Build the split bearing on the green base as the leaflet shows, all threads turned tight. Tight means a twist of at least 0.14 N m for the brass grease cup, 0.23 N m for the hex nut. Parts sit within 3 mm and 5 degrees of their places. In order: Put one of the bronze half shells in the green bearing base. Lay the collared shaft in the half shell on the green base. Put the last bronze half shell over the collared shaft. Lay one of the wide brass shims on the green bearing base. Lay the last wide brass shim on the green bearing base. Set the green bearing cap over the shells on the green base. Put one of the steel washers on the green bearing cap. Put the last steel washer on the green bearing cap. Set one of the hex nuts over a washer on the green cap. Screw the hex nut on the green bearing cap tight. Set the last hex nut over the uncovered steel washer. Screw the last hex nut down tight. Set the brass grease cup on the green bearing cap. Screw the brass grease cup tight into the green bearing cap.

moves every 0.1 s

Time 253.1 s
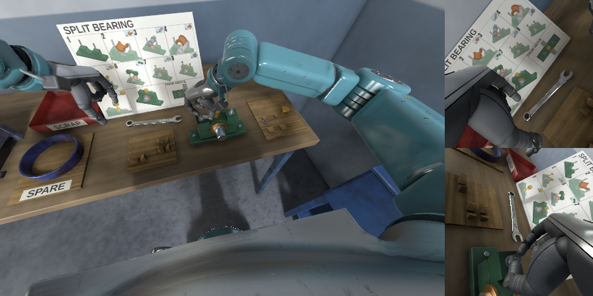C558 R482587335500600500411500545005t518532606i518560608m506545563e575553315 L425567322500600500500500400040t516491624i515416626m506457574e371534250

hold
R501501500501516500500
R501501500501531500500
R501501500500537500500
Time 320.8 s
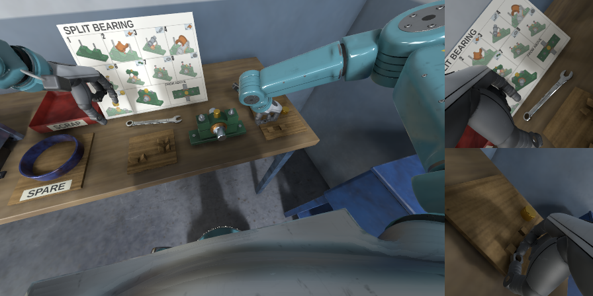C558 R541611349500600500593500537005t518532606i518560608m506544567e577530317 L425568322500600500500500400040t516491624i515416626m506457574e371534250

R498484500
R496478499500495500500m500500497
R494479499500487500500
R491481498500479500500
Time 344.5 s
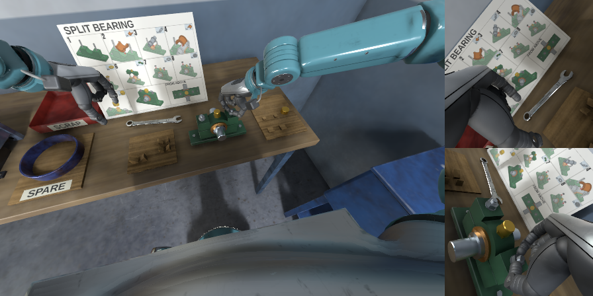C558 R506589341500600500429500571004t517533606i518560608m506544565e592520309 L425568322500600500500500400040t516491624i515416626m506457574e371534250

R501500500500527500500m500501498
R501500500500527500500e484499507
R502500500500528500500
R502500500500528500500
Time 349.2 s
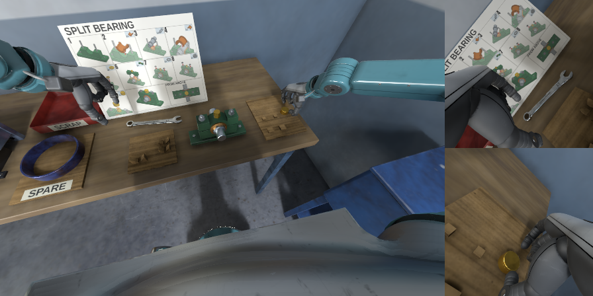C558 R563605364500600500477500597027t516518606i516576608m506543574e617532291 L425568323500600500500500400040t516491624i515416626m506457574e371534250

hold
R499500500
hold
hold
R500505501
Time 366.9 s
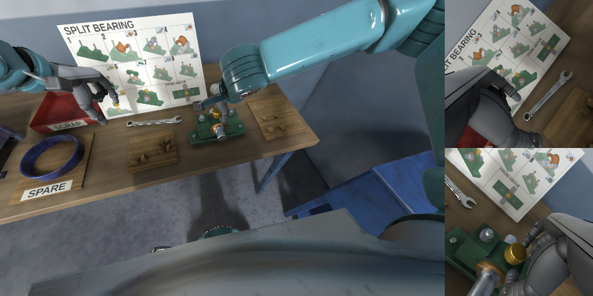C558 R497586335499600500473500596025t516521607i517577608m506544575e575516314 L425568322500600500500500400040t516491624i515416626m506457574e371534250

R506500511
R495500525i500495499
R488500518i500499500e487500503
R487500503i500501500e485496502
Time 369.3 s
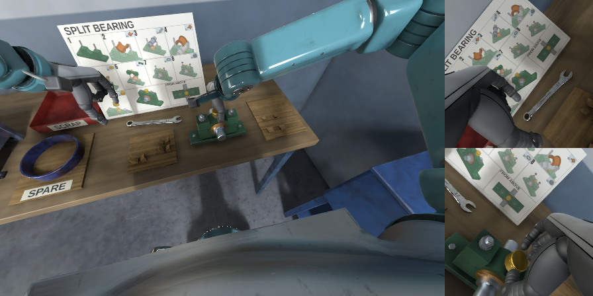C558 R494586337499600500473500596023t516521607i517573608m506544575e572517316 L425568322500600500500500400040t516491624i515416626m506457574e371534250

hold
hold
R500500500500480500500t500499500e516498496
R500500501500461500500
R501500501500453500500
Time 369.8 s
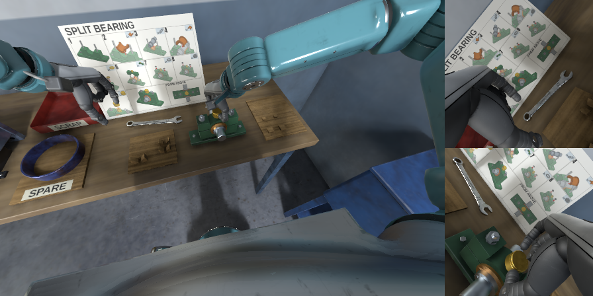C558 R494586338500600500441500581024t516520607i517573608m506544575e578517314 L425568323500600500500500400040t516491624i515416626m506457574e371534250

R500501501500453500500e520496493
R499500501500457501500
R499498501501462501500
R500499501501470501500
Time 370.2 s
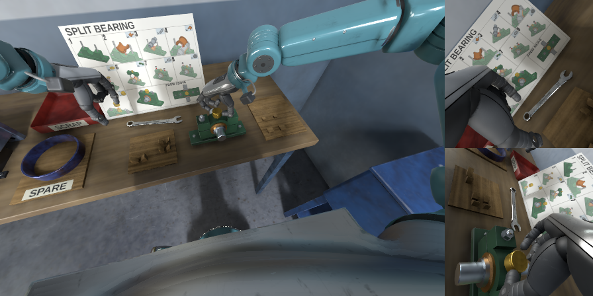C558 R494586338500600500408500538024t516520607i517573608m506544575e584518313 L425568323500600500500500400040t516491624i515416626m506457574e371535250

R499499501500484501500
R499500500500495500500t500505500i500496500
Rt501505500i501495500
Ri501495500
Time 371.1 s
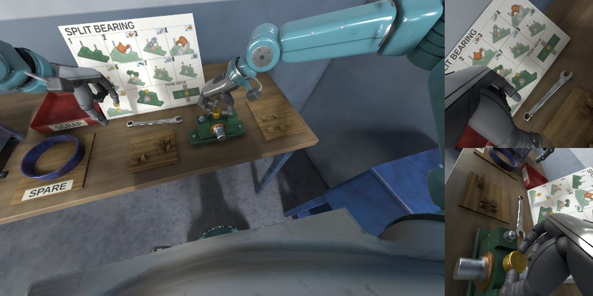C558 R493586338499600500403499525018t517521607i518564608m506544575e584520313 L425568323500600500500500400040t516491624i515416626m506457574e371534250

Rt500507498i500495497m500500497
Rt501512497i502491495
Rt501512496i502489494m500500497
Rt501512496i503486494m500500497
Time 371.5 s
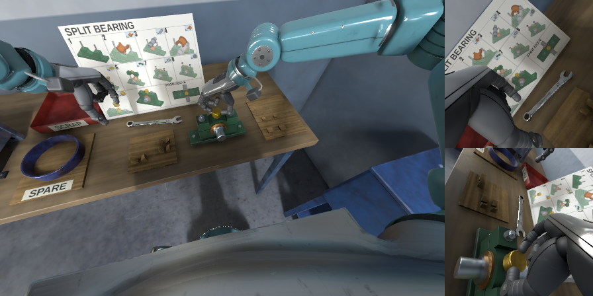C558 R494586338500600500403500525015t517524607i518565608m506544571e584520313 L425568323500600500500500400040t516491624i515416626m506457574e371534250

Rm500500497
Rt501512495m500500497
Ri501485493m500500497
R499502499500502500500
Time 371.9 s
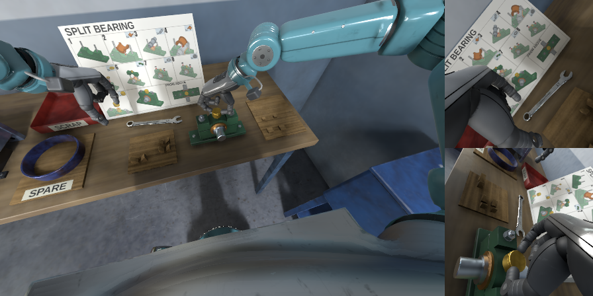C558 R494586338500600500403500525015t517524607i518565609m507544567e584520313 L425568323500600500500500400040t516491624i515416626m506457574e371535250

R500502500500510500500m500500497
R500502500500517500500
R500502500500520500500m500500497
R500502501499521500500
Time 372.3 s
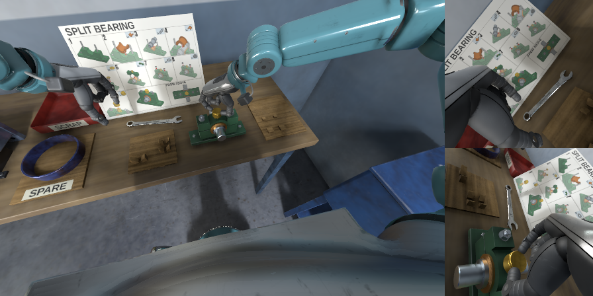C558 R494586338500600500412500547015t515525607i517565609m507544564e583516312 L425568323500600500500500400040t516491624i515416626m506457574e371535250

R500502501499521500500
R500501501500519500500
R500501501500514500500
R500501500500509500500
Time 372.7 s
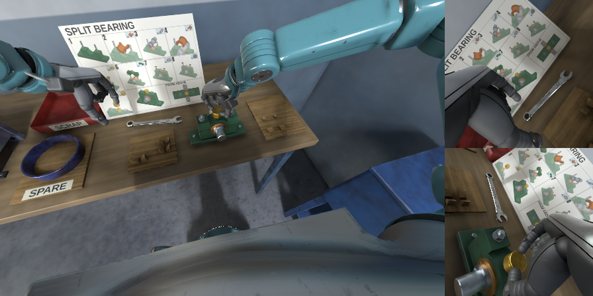C558 R494586338500600500425500566015t514525607i517565609m507544563e582515313 L425568323500600500500500400040t516491624i515416626m506457574e371534250

R500501500500508500500
R500500500500498500500
hold
hold
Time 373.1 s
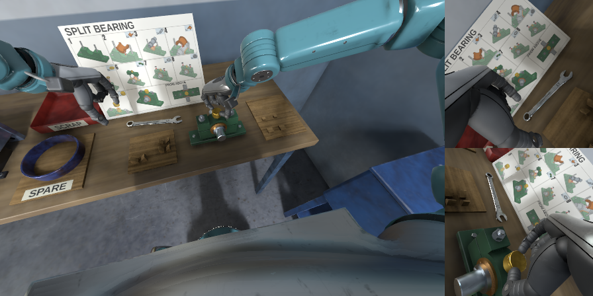C558 R494586338500600500424500565015t515525608i517565609m507544563e582515313 L425568323500600500500500400040t516491624i515416626m506457574e371534250

hold
hold
R500500500500504500500
R500500500500507500500
R500500500500507500500
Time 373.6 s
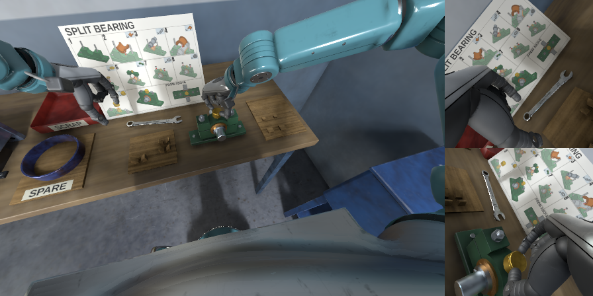C558 R494586338500600500428500569015t514525608i517565609m507544563e581515313 L425568323500600500500500400040t516491624i515416626m506457574e371534250

R500500501500507500500
R500500501500505500500
Rt506512494i503486493m500501499
hold
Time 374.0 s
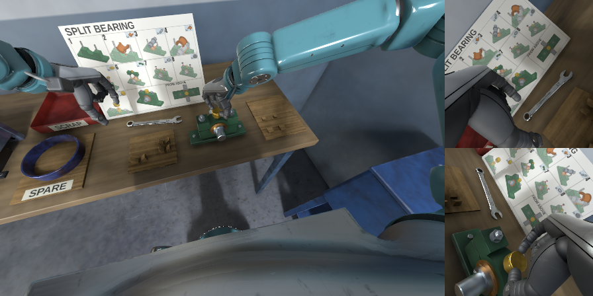C558 R494586338500600500431500573015t514525608i518565609m507545563e581516313 L425568323500600500500500400040t516491624i515416626m506457574e371534250

hold
Rt504509497i501489495
Rt501503499i500496499
Rt499499500i499500500
Ri500502500
R500501500t500497500
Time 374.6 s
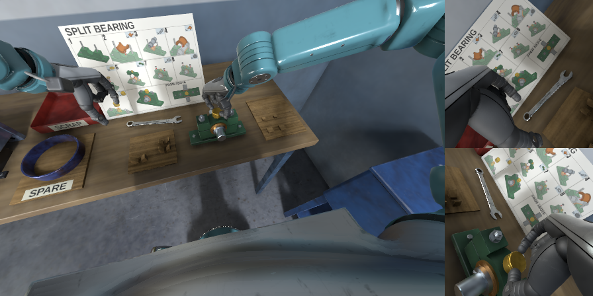C558 R494586338500600500432500573017t514524608i518566609m507545562e581515313 L425568323500600500500500400040t516491624i515416626m506457574e371534250

Rt500497500i500503500
Rt500494500i499507500m500499502
Rt501496499i499506499m500499506
Rt502500499i499504499m500498507
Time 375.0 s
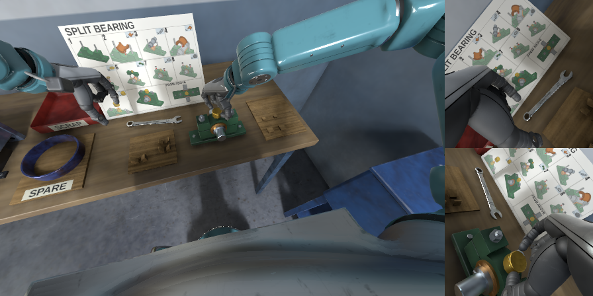C558 R494586338500600500432500573025t514518608i517572609m507544565e581516313 L425568323500600500500500400040t516491624i515416626m506457574e371534250

Rt502502499m500499507
R500498500t501500499i499502499m500500506
R502491500
R507482501
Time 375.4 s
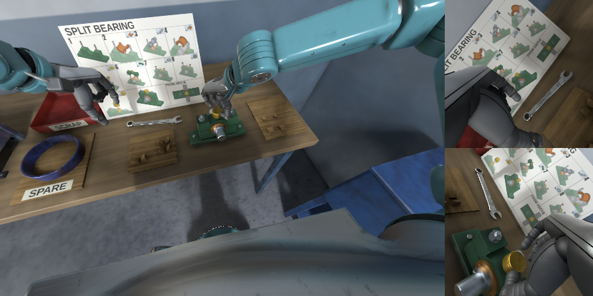C558 R494584338500600500432500573025t516519606i516574607m507543573e581515313 L425568323500600500500500400040t516491624i515416626m506457574e371534250

R520477504e520487488
R533476507m500500501e531490483
R542478508e538495479
R546481508e539500477
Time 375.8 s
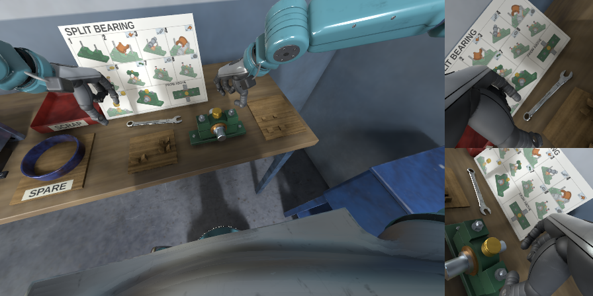C558 R507574341499600500432499573025t516519606i516575607m506543574e593511306 L425568323500600500500500400040t516491624i515416626m506457574e371534250

R547482509e539504475
R546483509e535506475
R543484509e530506476
R539485508
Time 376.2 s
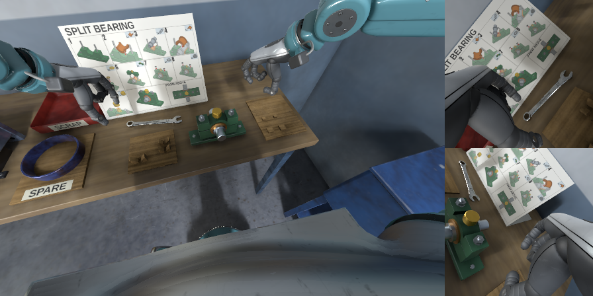C558 R524568344499600500432499573025t516519606i516575607m506543574e609513295 L425568323500600500500500400040t516491624i515416626m506457574e371534250

R530488506
R520492504
R510496502
hold
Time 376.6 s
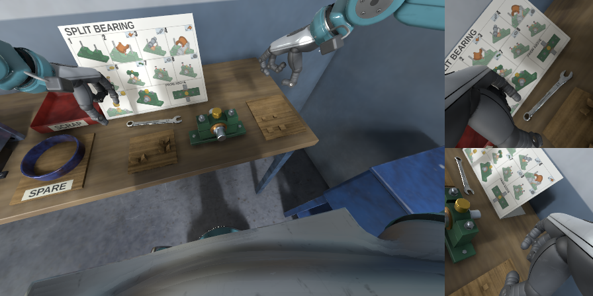C558 R536563346499600500432500573025t516519606i516575607m506543574e614516290 L425568323500600500500500400040t516491624i515416626m506457574e371534250

hold
hold
hold
hold
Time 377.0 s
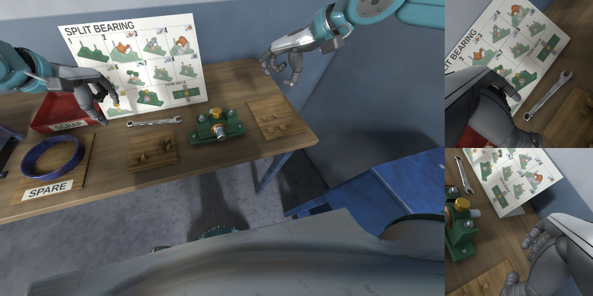C558 R536563346500600500432500573025t516519606i516575607m506543574e614516290 L425568323500600500500500400040t516491624i515416626m506457574e371534250

hold
hold
hold
hold
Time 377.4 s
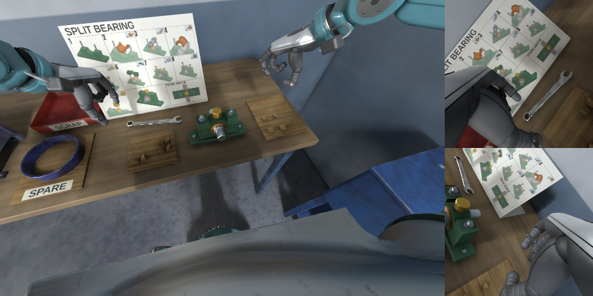C558 R536563346500600500432500573025t516519606i516575607m506543574e614515290 L425568323500600500500500400040t516491624i515416626m506457574e371534250

done
